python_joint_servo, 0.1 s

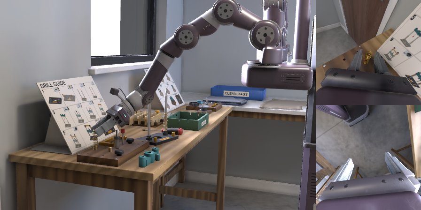R joints 92 -4 31 119 0 34 13, 51 -461 306, 0 0 -100, 96 -27 0, 94. L joints 9 59 52 39 -121 36 -30, 618 387 95, 58 59 -56, 72 -70 0, 36. Torso joints 871. Base. Camera -83 1644 407, 34 -93 -15, -94 -35 2
right.servo_j([1.611, -0.066, 0.539, 2.076, 0.006, 0.594, 0.225])
right.gripper.move(0.094)
left.servo_j([0.153, 1.035, 0.913, 0.684, -2.115, 0.622, -0.525])
left.gripper.move(0.036)
torso.move(0.871)
base.move(0.000, 0.000, 0.000)

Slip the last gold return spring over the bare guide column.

left.servo_j([0.154, 1.045, 0.911, 0.676, -2.120, 0.621, -0.522])
